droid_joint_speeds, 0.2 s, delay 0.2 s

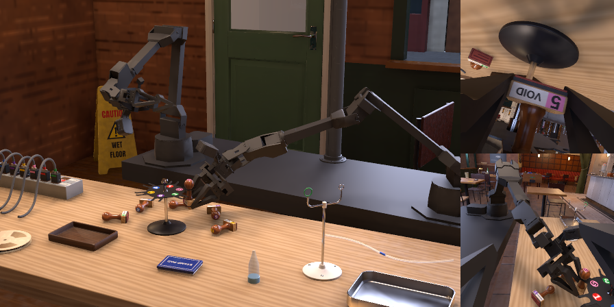R joints -8 -8 132 83 96 37, 320 -303 292, -2 100 -5, 94 3 33, 66. L joints 63 52 59 -48 27 66, 443 -121 69, 63 -49 -60, 56 82 -8, 39. Camera 1800 867 689, -81 -52 -28, -54 84 -1

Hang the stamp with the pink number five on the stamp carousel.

[0.00, 0.00, 0.00, 0.00, 0.00, 0.00, 0.00, 0.00, 0.00, 0.00, 0.04, 0.01, -0.04, 0.12]
